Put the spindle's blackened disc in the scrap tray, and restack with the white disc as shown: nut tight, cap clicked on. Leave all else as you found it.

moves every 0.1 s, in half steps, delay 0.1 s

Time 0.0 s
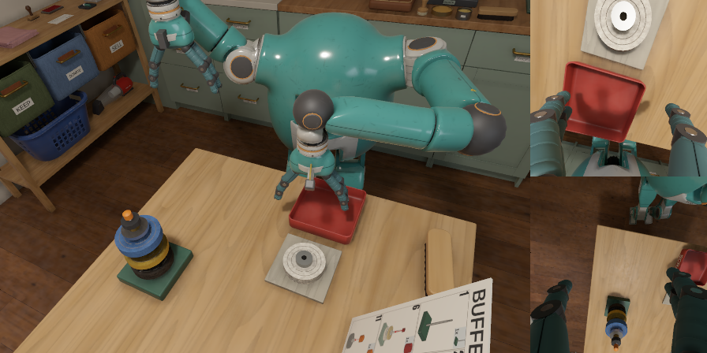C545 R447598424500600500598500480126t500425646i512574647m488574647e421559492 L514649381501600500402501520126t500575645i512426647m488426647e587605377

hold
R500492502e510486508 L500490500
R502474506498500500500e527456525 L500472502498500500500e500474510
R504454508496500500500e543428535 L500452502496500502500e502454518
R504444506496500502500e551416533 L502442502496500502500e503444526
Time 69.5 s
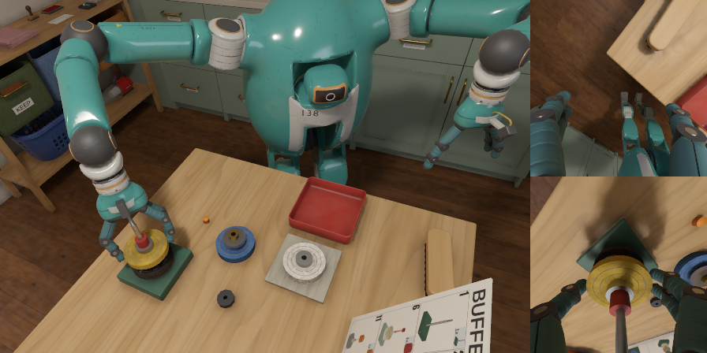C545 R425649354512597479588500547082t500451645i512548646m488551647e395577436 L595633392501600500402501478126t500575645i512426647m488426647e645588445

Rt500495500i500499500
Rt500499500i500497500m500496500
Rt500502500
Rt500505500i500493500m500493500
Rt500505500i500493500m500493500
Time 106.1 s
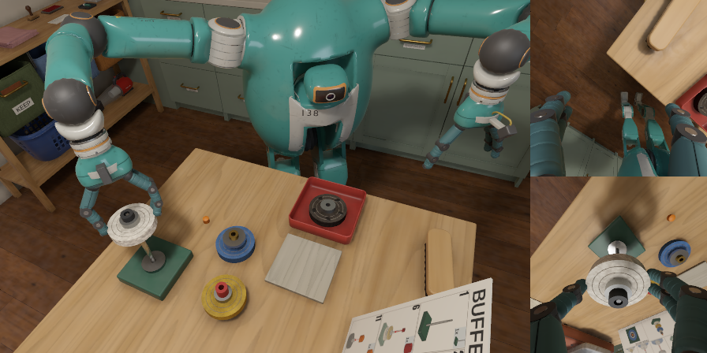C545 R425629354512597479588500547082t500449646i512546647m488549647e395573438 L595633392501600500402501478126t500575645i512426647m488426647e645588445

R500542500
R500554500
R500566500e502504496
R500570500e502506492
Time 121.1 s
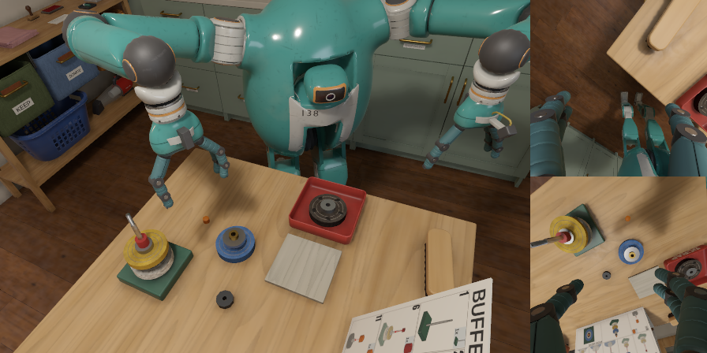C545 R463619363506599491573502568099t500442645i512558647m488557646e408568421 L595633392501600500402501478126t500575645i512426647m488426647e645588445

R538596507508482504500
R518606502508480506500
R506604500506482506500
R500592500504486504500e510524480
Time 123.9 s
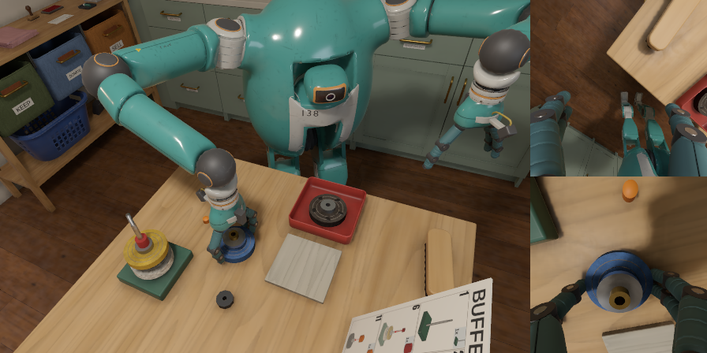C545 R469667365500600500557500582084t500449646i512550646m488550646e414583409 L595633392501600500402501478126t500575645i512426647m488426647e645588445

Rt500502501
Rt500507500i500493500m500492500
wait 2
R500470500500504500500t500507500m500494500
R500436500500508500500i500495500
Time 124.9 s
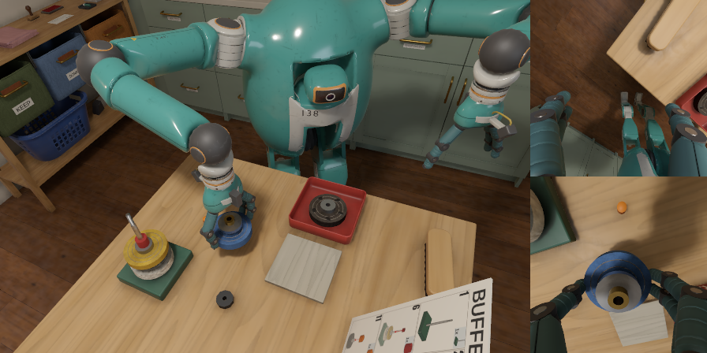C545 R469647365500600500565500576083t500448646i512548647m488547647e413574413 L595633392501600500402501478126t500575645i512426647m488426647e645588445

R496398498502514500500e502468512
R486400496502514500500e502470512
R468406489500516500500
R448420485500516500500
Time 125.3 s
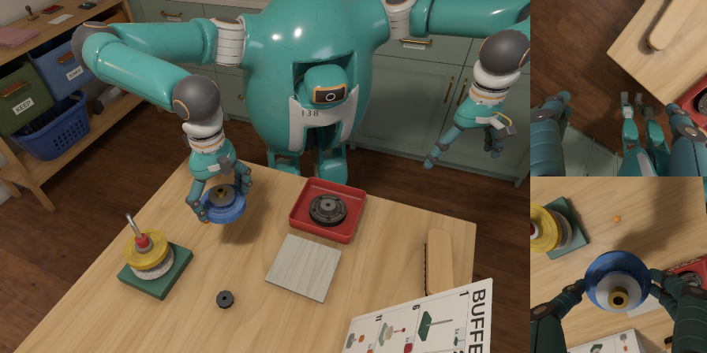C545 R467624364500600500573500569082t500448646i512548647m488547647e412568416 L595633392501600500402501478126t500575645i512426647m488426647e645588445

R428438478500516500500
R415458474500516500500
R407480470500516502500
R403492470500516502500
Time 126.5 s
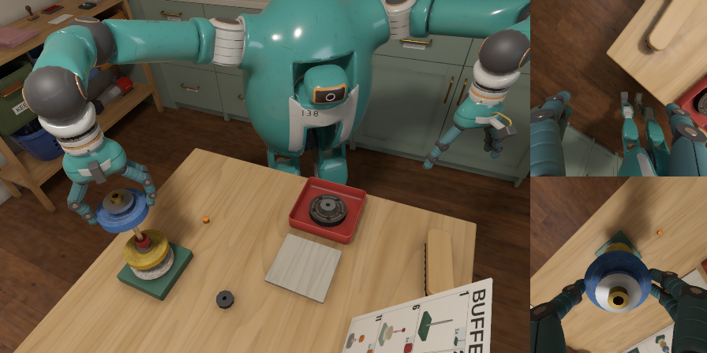C545 R426616352500600500588500547082t500448646i512548647m488547647e406570423 L595633392501600500402501478126t500575645i512426647m488426647e645588445

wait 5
R500500502
R502504504
R502508504
R502508502
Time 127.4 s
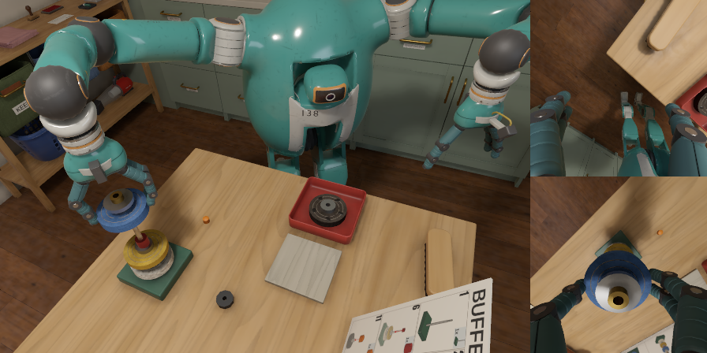C545 R426617352500600500588500547082t500448646i512548647m488547647e405570423 L595633392501600500402501478126t500575645i512426647m488426647e645588445

R500510500
R500510500
R500510500
R500510500
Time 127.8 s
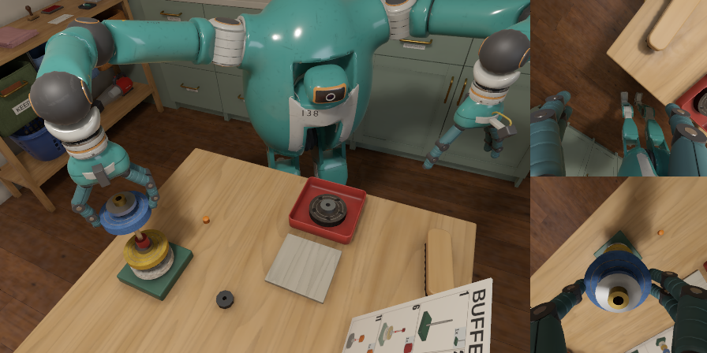C545 R426619352500600500588500547082t500448646i512548647m488547647e405571423 L595633392501600500402501478126t500575645i512426647m488426647e645588445

R500510500
R500508500e500496502
R500508500e500496502
R502508502e500498500
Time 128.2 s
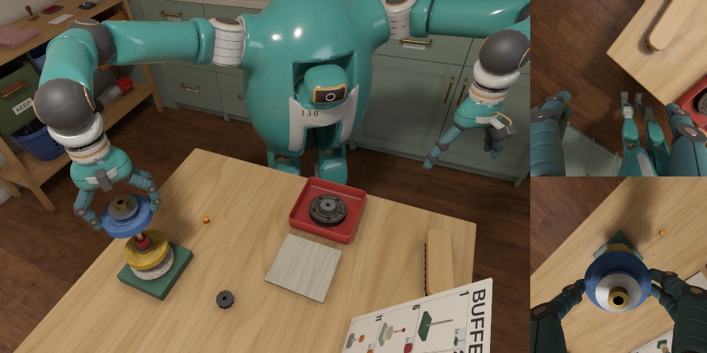C545 R426621352500600500588500547082t500448646i512548647m488547647e405571423 L595633392501600500402501478126t500575645i512426647m488426647e645588445

R502512502
R500510500
R498510500
R500510500
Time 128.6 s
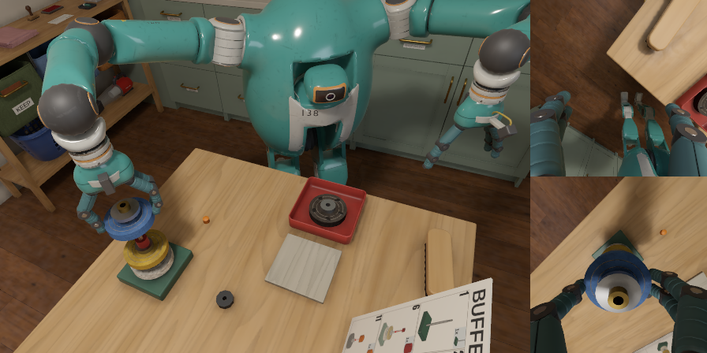C545 R426624353500600500588500547082t500448646i512548647m488547647e405571424 L595633392501600500402501478126t500575645i512426647m488426647e645588445

R500510500
R500508500
R500506500
hold
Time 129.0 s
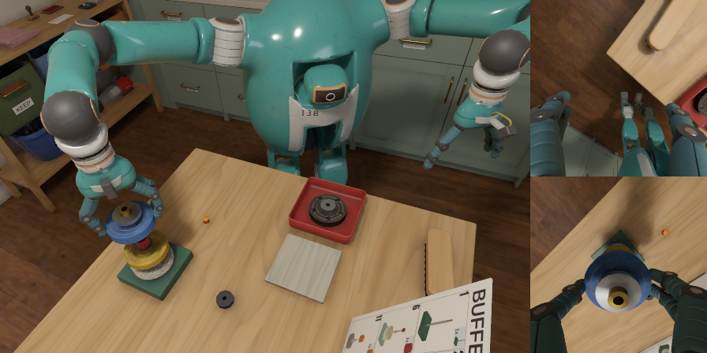C545 R426626352500600500588500547082t500448646i512548647m488547647e404572424 L595633392501600500402501478126t500575645i512426647m488426647e645588445

hold
hold
R500512500
R500524500
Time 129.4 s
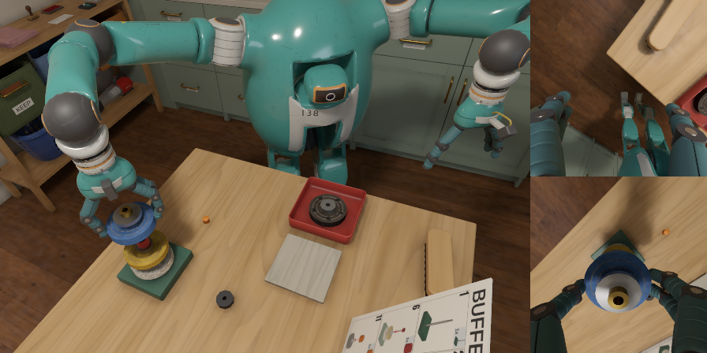C545 R426627352500600500588500547082t500448646i512548647m488547647e404572424 L595633392501600500402501478126t500575645i512426647m488426647e645588445

R500530500
R500528500
R500528500
R500524500
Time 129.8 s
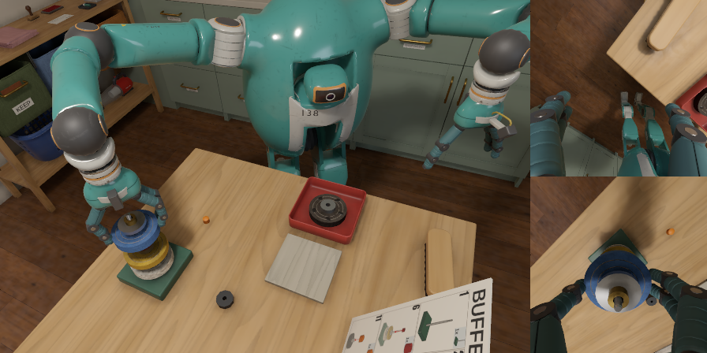C545 R426634352500600500588500547082t500448646i512548647m488547647e404574424 L595633392501600500402501478126t500575645i512426647m488426647e645588445

R500518500
R500512500
hold
hold
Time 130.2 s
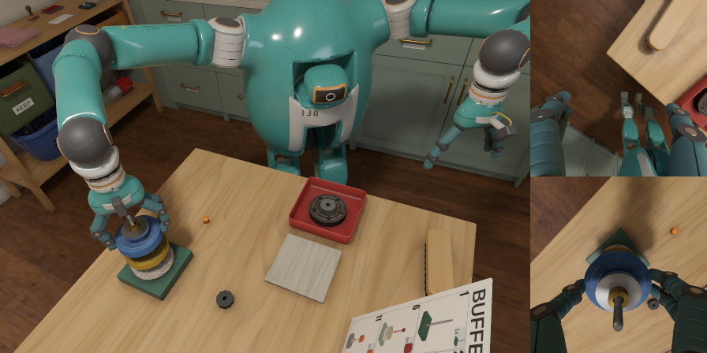C545 R426637352500600500588500547083t500448645i512548647m488548647e404575423 L595633392501600500402501478126t500575645i512426647m488426647e645588445

R500502500t500505500i500496500m500496500
Rt500502500i500499500m500499500
Rt500499500i500501500m500501500
R500500500t500498500i500502500m500502500
R500496500t500497500i500504500m500503500
R500488500t500496500i500505500m500505500
R500466500t500495500i500508500m500508500
R500444500
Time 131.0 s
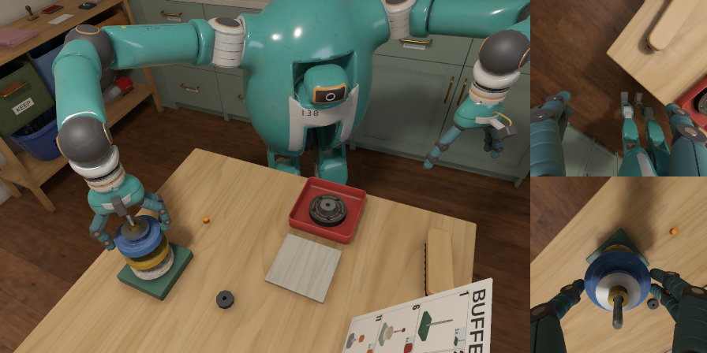C545 R426635353500600501588500547091t500444645i512552647m488552647e404574424 L595633392501600500402501478126t500575645i512426647m488426647e645588445

R500422500t500498500
R504410498500494500500
R530424487500462500500
R557450473500430500500e541482459
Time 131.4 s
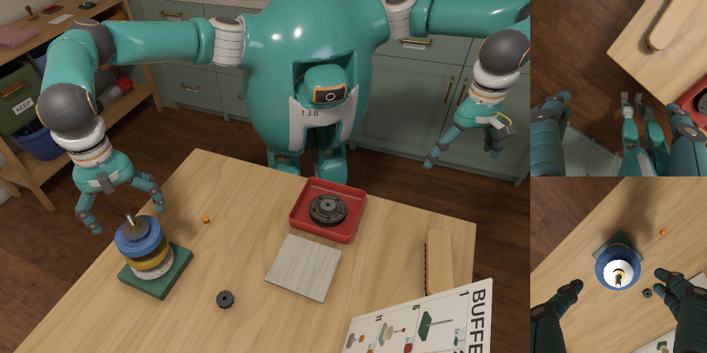C545 R427618352500600500586500551099t500441646i512557647m488557647e407570422 L595633392501600500402501478126t500575645i512426647m488426647e645587445

R577476462500414500500e551488449
R589492456500412500500e557496445
R593504454500412500500e563502443
R591512456498412500500
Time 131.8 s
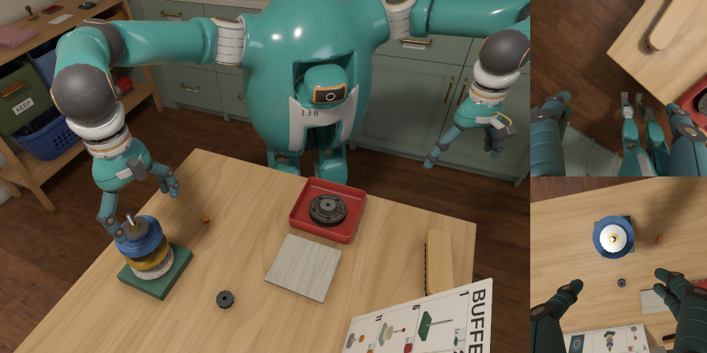C545 R444614343500600501538499592099t500441646i512557647m488557647e419569410 L595634392501600501402501478126t500575645i512426647m488426647e645588445

R585524458498410498500
R579546462498410498500
R563568469498412500500
R545584477498412500500
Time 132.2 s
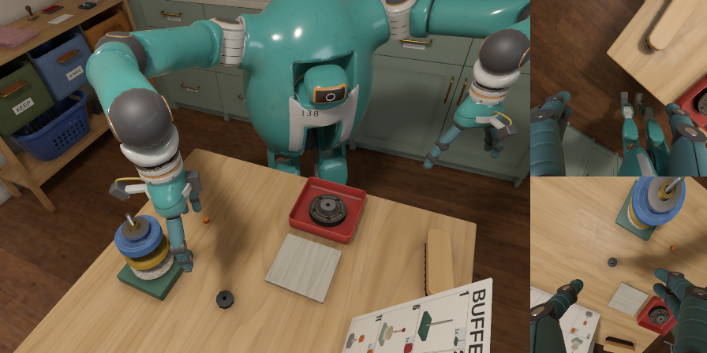C545 R462621334500600500472500596099t500441646i512557647m488557647e431574400 L595633392501600500402501478126t500575645i512426647m488426647e645588445

R524594487498412498500
R508600494498412498500
R502604500498410500500
R502598500498414500500
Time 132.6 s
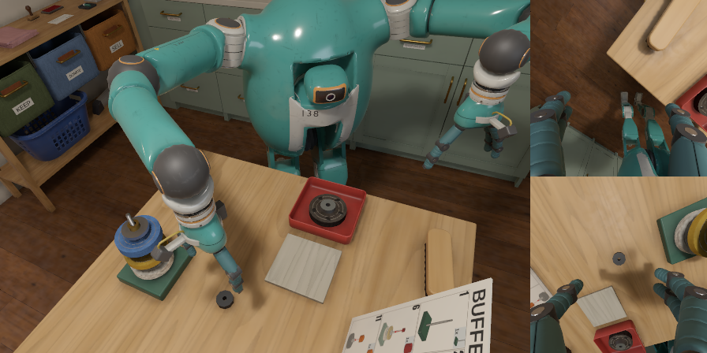C545 R467642332500600500418500558099t500441646i512557647m488557647e431584397 L595633392501600500402501478126t500575645i512426647m488426647e645588445

R500584500498430498500e498534496
R500566500500452498500
R500536500500474500500
hold
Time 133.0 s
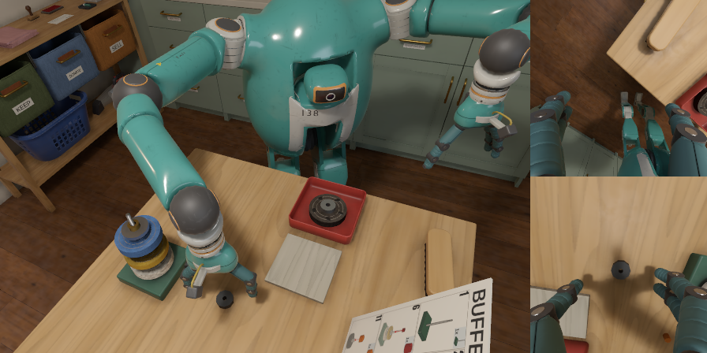C545 R467659332500600501401500515099t500441646i512557647m488557647e431591397 L595633392501600500402501478126t500575645i512426647m488426647e645587446

R500498500498500500500
hold
hold
hold
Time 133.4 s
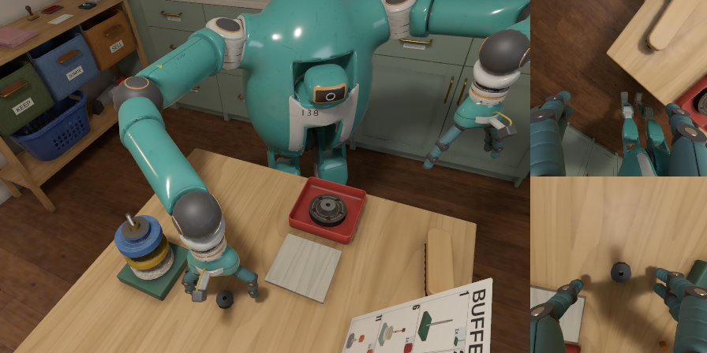C545 R467659332500600500401500514099t500441646i512557647m488557647e431590397 L595633392501600500402501478126t500575645i512426647m488426647e645587445

hold
R498506498500496500500t500511500i500492500m500492500
R496514498500492500500t500515500i500488500m500488500
R496522498500488500500i500488500m500488500
R496524498500486500500t500506500i500488500m500488500
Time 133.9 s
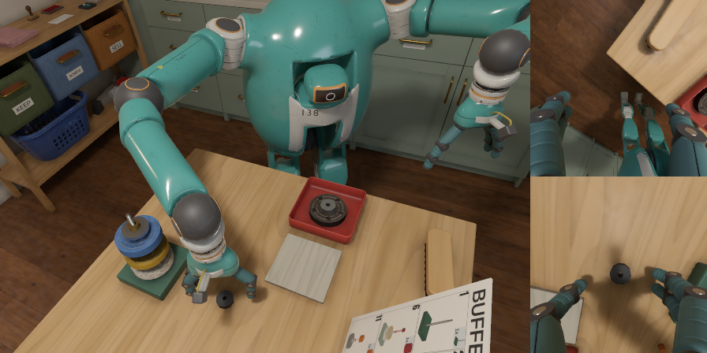C545 R467661332500600500400500510080t500452646i512549647m488549647e431592397 L595633392501600500402501478126t500575645i512426647m488426647e645587445

R498522498500488500500i500488500m500488500
R500518498500490500500t500502500i500488500m500488500
R500514500500492500500t500505500i500495500m500495500
R500512500500494500500t500508500i500495500m500495500
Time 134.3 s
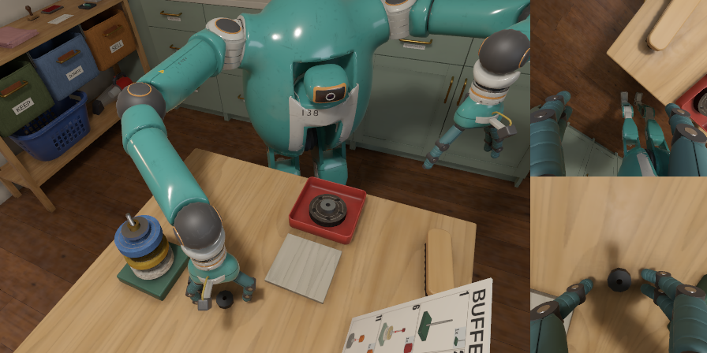C545 R466666331500600500400500501063t500456646i512536647m488535647e432594396 L595633392501600500402501478126t500575645i512426647m488426647e645587445

R500508500t500501500i500498500m500499500
Rt500503499i500494499m500495499
Rt500505500i500498500m500498500
Rt500505500
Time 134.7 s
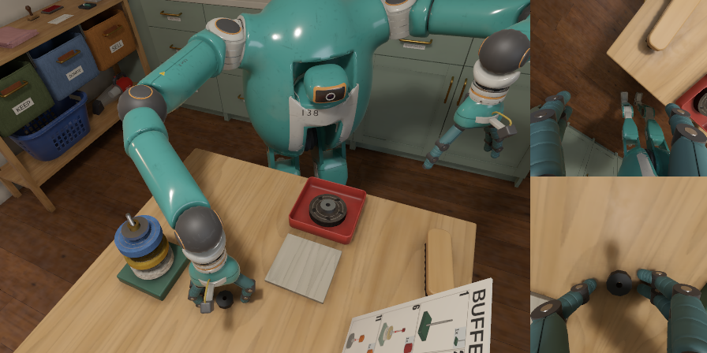C545 R466667331500600500400500499054t500461645i512532646m488532646e432595396 L595633392501600500402501478126t500575645i512426647m488426647e645587445

Rt500505500i500500501m500499500
Rt500512500i500491500m500491500
R500498500500498500500t500512500i500488500m500488500
Rt500512500i500487500m500488500
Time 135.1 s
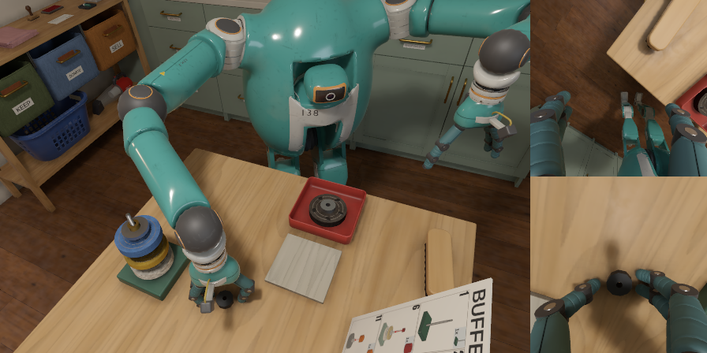C545 R466667331500600500400500499040t500471646i512528647m488528646e432595396 L595633392501600500402501478126t500575645i512426647m488426647e645587445

R500500500t500506500i500496500m500496500
Rt500504499i500497499m500498499
Rt500509497i500495498m500494498
Rt500512496i500492497m500491497
Rt500511496i500492497
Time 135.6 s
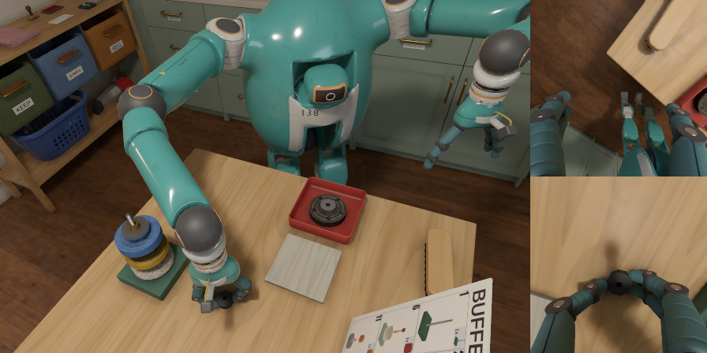C545 R466667331500600500400500498027t500477645i512521647m488522646e432595396 L595633392501600500402501478126t500575645i512426647m488426647e645587445

R500500500500498500500t500512496i500490497m500489497
hold
hold
R500476500500492500500m500490497
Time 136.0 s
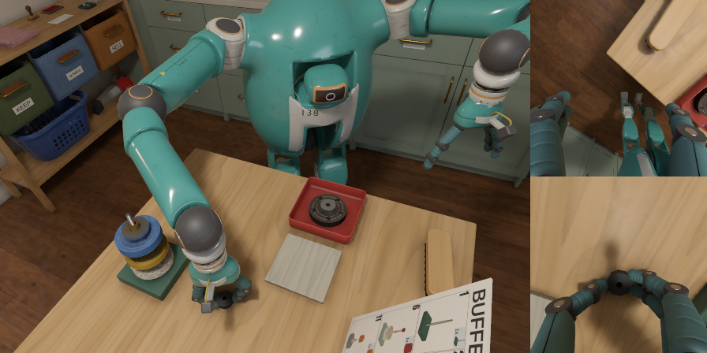C545 R466667331500600500400500497026t500478645i512520646m488522646e432595396 L595633392501600500402501478126t500575645i512426647m488426647e645587445

R500452500500482500500
R500438500498472500500
R500434500500466500500
R500432500500464500500
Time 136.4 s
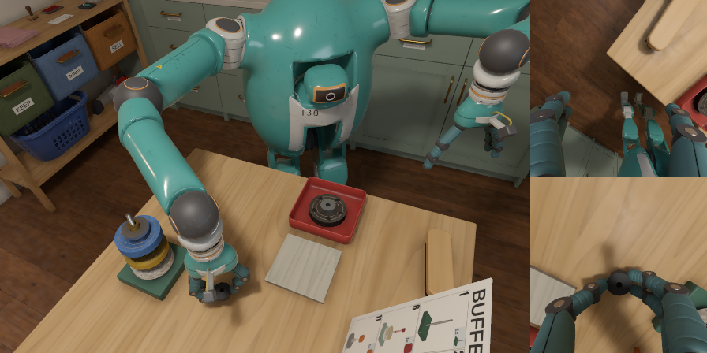C545 R466655331500600500402500478026t500478645i512520646m488522646e431589397 L595633392501600500402501478126t500575645i512426647m488426647e645587445

R500432500500464500500
R500432500500462500500
R500432500500462500500
R498432500500464500500
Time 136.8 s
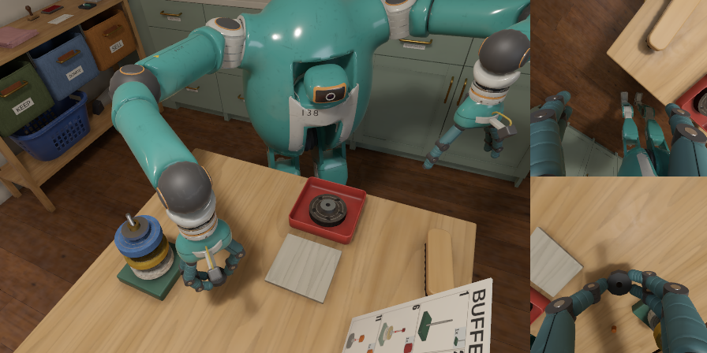C545 R466640331500600500412500452026t500478645i512520646m488522646e431583398 L595633392501600500402501478126t500575645i512426647m488426647e645587445

R496434502500464500500
R492434504500462500500
R486434508500462500500
R476440513500464500500
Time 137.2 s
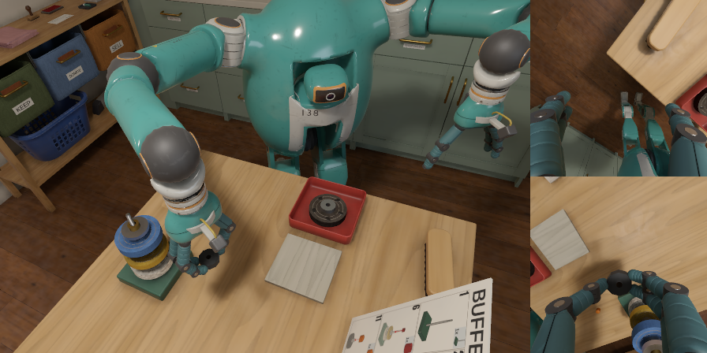C545 R464625332500600500429500429026t500478645i512520646m488522646e432578399 L595633392501600500402501478126t500575645i512426647m488426647e645587445

R466446517500464500500
R456456521500462500500
R449464525500462500500
R445476529500464500500
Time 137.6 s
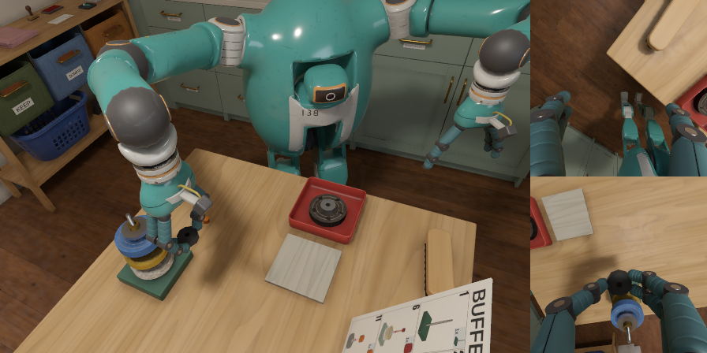C545 R455615337500600500452500412026t500478645i512520646m488522646e425574403 L595633392501600500402501478126t500575645i512426647m488426647e645587445

R441484531500464500500
R439494531500462500500
R439498531502462500500e457496537
R439498531502464500500e461494535
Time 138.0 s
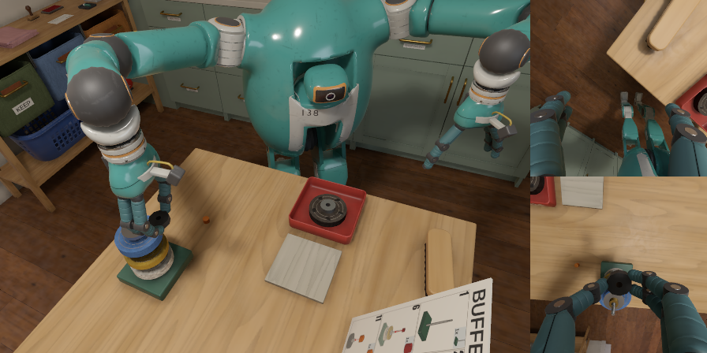C545 R442613344500600500478500402026t500478645i512520646m488522646e415573411 L595633392501600500402501478126t500575645i512426647m488426647e645588445

R439498529500464500500
R439500531500462500500
R443502529500464500500
R455514523500470500500
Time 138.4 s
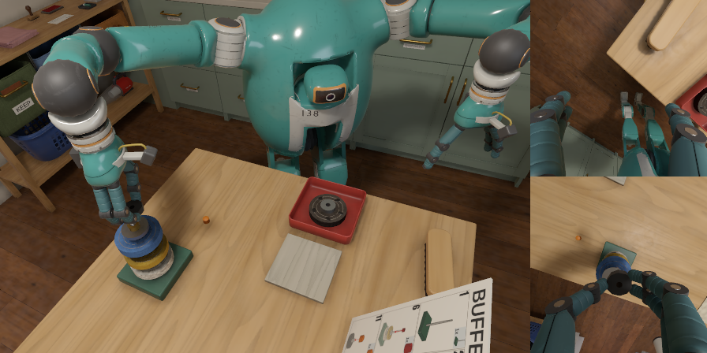C545 R429613350500600500506500400026t500478645i512520646m488522646e407573419 L595633392501600500402501478126t500575645i512426647m488426647e645588445

R472524513500478500500
R488518506
hold
hold
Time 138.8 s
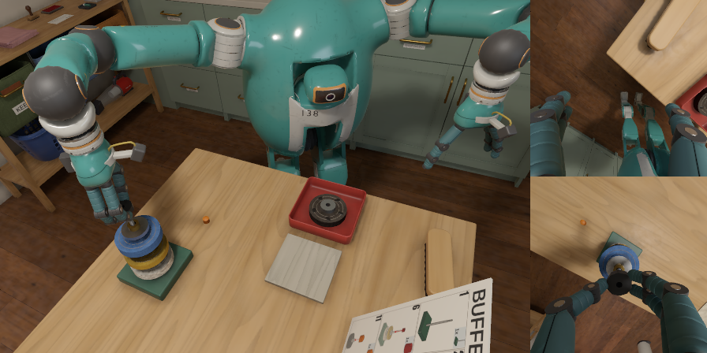C545 R426616352500600500516500401026t500478645i512520646m488522646e405574422 L595633392501600500402501478126t500575645i512426647m488426647e645588445

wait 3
R500500500
hold
hold
R500502500
R500506502
R502510502
R500510500
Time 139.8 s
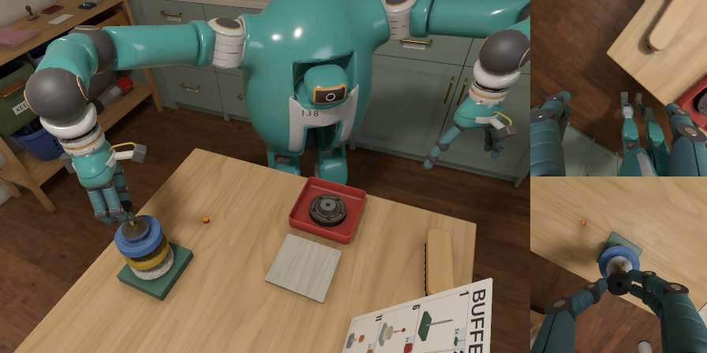C545 R426618353500600500516500401026t500478645i512520646m488522646e404574422 L595633392501600500402501478126t500575645i512426647m488426647e645588445

R500510500
R500510500
R500510500
R500510500
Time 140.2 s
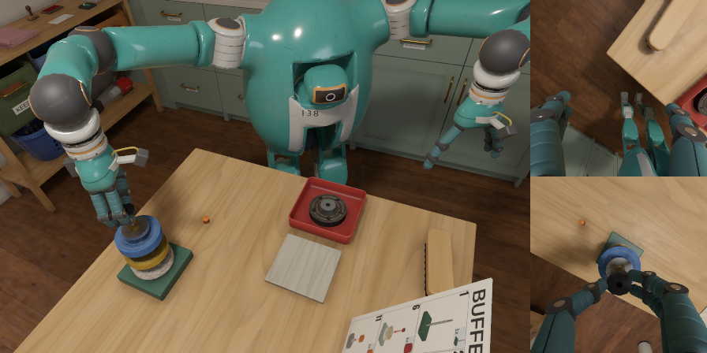C545 R426620353500600500516500401026t500478645i512520646m488522646e404575423 L595633392501600500402501478126t500575645i512426647m488426647e645588445

R500510500
R500510500
R500510500
R500510500
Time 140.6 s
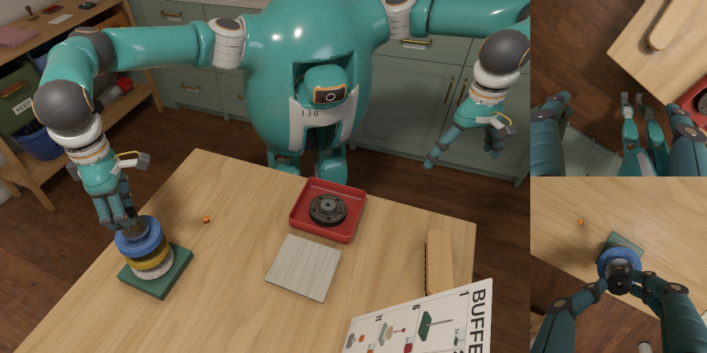C545 R426622353500600500516500401026t500478645i512520646m488522646e404575423 L595633392501600500402501478126t500575645i512426647m488426647e645588445

R500510500
R500510500
R500510500
R500510500
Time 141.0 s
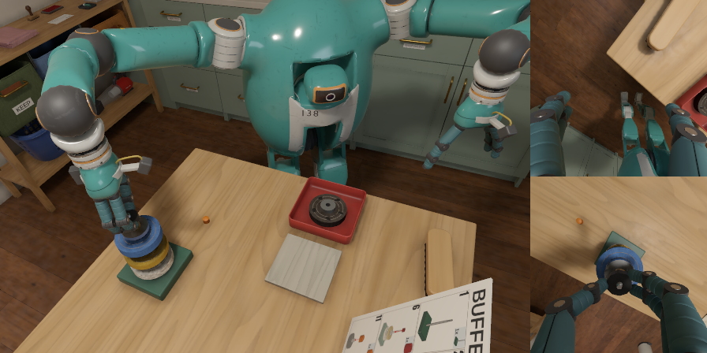C545 R426624352500600500516500401026t500478645i512521646m488522646e403576423 L595633392501600500402501478126t500575645i512426647m488426647e645588445

R500508500
R500500500
hold
hold
hold
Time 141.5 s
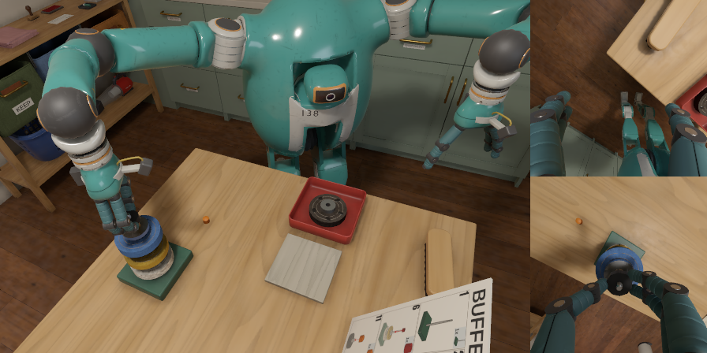C545 R426624352500600500516500401026t500478645i512520646m488522646e403576423 L595633392501600500402501478126t500575645i512426647m488426647e645588445

hold
hold
R500500500500514500500
R500500500500558500500
R500500500500598500500
